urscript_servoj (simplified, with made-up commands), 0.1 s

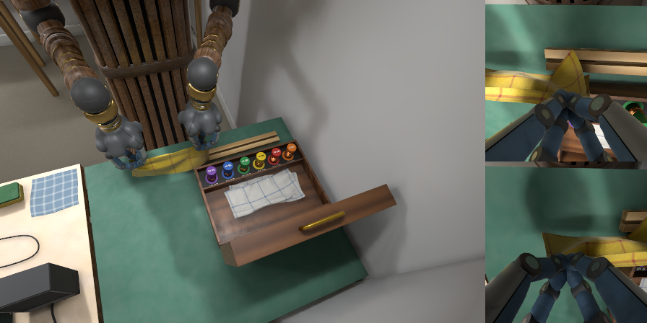R joints -10 -26 -6 128 2 -95 -30, 347 -129 147, 9 10 -99, 69 71 13, 2, tips 0 -10 179, 9 0 181, -3 12 181, -13 4 178. L joints -25 -23 -2 126 3 -95 -16, 349 78 147, 9 -12 -99, -72 68 -15, 0, tips 0 9 180, 10 2 184, -3 -8 183, -14 -1 178. Torso joints 606. Camera 839 -25 922, -43 25 -87, 35 93 9
right: servoj([-0.1817, -0.4510, -0.0982, 2.2255, 0.0317, -1.6648, -0.5270])
right: rq_move(253)
right: set_thumb([0.000, -0.010, 0.179])
right: set_index([0.009, 0.000, 0.181])
right: set_middle([-0.003, 0.012, 0.181])
right: set_ring([-0.013, 0.004, 0.178])
left: servoj([-0.4437, -0.4005, -0.0332, 2.1935, 0.0513, -1.6596, -0.2796])
left: rq_move(255)
left: set_thumb([0.000, 0.009, 0.180])
left: set_index([0.010, 0.002, 0.184])
left: set_middle([-0.003, -0.008, 0.183])
left: set_ring([-0.014, -0.001, 0.178])
set_torso([0.606])

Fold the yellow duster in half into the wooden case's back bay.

right: servoj([-0.2167, -0.4282, -0.2157, 2.1982, -0.0470, -1.6266, -0.4010])
right: rq_move(255)
right: set_thumb([0.000, 0.027, 0.150])
right: set_index([-0.041, 0.000, 0.132])
right: set_middle([0.000, -0.041, 0.131])
right: set_ring([0.033, 0.000, 0.137])
left: servoj([-0.4233, -0.4716, 0.0494, 2.2341, 0.0627, -1.6129, -0.3758])
left: set_thumb([0.000, -0.030, 0.149])
left: set_index([-0.052, 0.000, 0.130])
left: set_middle([0.000, 0.052, 0.130])
left: set_ring([0.034, 0.000, 0.136])
